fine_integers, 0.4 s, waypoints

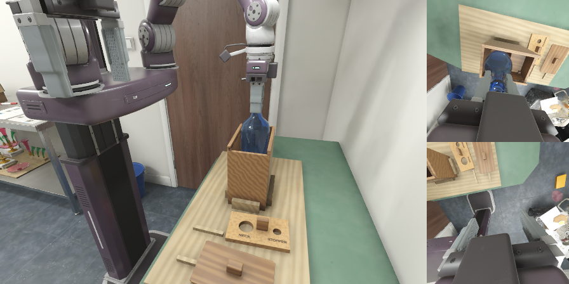R 268 -316 412, 0 0 -100, 0 -100 0, 94. L 444 33 282, 0 0 -100, 1 -100 0, 32. Base. Camera 520 -548 455, -30 85 -44, 95 32 -4
26800,-31587,41180,-31410,-3,28,9400,44429,3316,28241,-31395,-126,24,3237,0,0,0

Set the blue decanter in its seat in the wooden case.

26744,-31598,41185,-31411,-2,7,9400,44439,3335,21081,-31392,-127,-18,2222,-9,1,-1
